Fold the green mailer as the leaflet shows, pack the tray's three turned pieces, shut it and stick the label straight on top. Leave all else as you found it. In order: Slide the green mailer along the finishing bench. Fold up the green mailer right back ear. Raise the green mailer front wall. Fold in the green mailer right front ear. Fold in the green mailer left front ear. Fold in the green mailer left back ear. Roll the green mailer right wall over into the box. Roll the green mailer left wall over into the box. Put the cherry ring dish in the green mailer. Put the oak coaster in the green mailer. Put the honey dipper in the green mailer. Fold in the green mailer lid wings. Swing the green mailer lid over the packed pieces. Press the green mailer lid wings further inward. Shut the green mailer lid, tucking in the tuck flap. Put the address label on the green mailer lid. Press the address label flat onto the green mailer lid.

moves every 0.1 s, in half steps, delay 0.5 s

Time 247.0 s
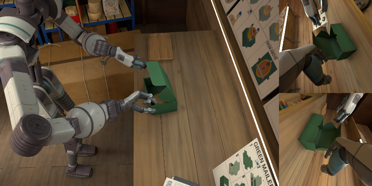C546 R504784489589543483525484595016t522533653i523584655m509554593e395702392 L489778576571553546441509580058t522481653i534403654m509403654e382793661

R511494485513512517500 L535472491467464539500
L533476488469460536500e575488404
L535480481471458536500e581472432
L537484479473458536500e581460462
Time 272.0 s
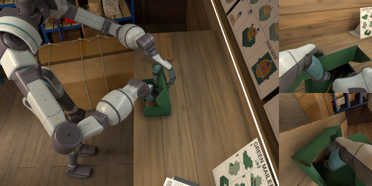C546 R513812522565575489491523597000t521551653i534564655m509564654e412748418 L516792538485589457401485502045t521467653i534403655m509401654e432768653

hold
hold
R490482499
R476464500
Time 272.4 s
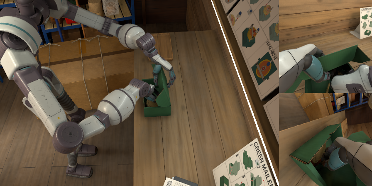C546 R515812522565575489490523597000t521551653i534564655m509564654e413748419 L516792538485589457401485502045t521467653i534403655m509401654e432768653

R454446497
R435440495500500500500m500500499
R431428483502500498500t500495500i500506500m500506500
R434422471504498498500t500483501i501515501m501517501
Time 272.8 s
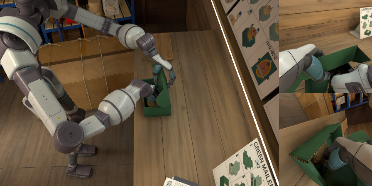C546 R514812522565575489490523597000t521551653i534564655m509564654e413748418 L516792538485589457401485502045t521467653i534403655m509401654e432769653

R438438444513492489500t501478501i501520501m501523502
R440460422524488478500t500480500i500522500m500520500
R458482421524488476500t500488500i499514499
R480488441519488481500 L498502498
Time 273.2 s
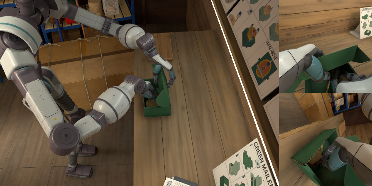C546 R503799521566574489491522597000t521551653i534565655m509565654e407743411 L516792538485589457401485502045t521467653i534403655m509401654e432768653

R497494462513488487500e464446469
R502496466513490489500e474446474
R501494464513490489500e472456478
R497498462513490487500e467476482
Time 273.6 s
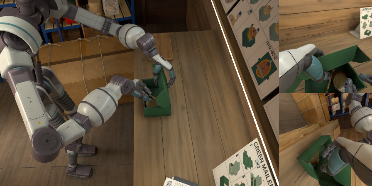C546 R493790510573568500487513598039t522528653i534587655m510589655e387732396 L516792538485589457401485503045t521467653i534403655m509401654e432768653

R505494464511490487500e469498490
R514496469509490489500e472520498
R520496474509490489500e472540506
R522496474509490487500e473546510
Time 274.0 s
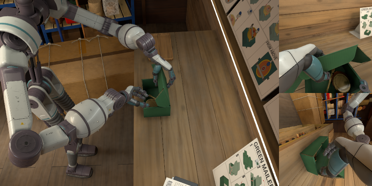C546 R492788502579560514480504598046t521525653i533591655m509591654e381722390 L516792538485589457401484503045t521467653i534404655m509401654e432769653

R516498477509490489500e477540510
R509498485
R504498496
R500500502500500498500
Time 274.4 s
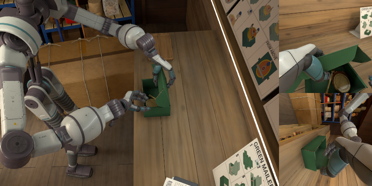C546 R494786496582552523474498596046t521525653i533591655m509591654e375725389 L516792538485589457401484503045t521467653i534404655m509401654e432769653

hold
hold
L498500500
L496500498t500499500m500501500
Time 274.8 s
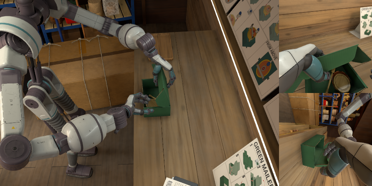C546 R496785493583547529469495595046t521525653i533591655m509591654e372730391 L516792538485589457401484503045t521467653i534404655m509401654e432768653

L494500498t500501500i500499500m500499500
L494500498
L494500500t500501500i500499500m500499500
L494502500t500501500i500499500m500499500
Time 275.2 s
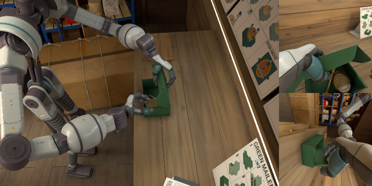C546 R496785493584546529469496595046t521525653i533591655m509591654e371730391 L516792538485589457401484503045t521467653i534404655m509401654e432768653

L494502500t500502500i500498500m500498500
L494500498t500507500i500494500m500494500
L494500498t500516500i500490500m500491500
L494500498t500522499i500488500m500487500
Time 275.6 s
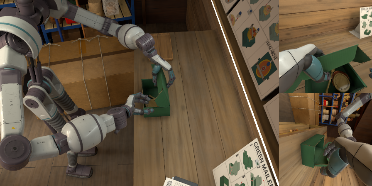C546 R496785493584546529469496595046t521525653i533591655m509591654e371730391 L515792538485589457401484503049t521470654i534402655m509399655e432769653

L496500500t500523498i500490500m500489500
L496498500t500521497i500492500m500491500
L494496500t500519497i500492500m500492500
L492494499t500513498
